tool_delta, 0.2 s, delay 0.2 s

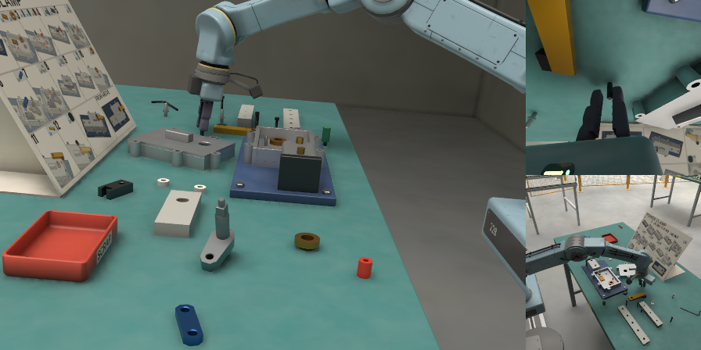R -97 289 1175, -13 99 -4, 31 0 -95, 15. Base. Camera 317, 3 31 95, 100 -8 0

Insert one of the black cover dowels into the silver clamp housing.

R500500500500500501485 B500500500
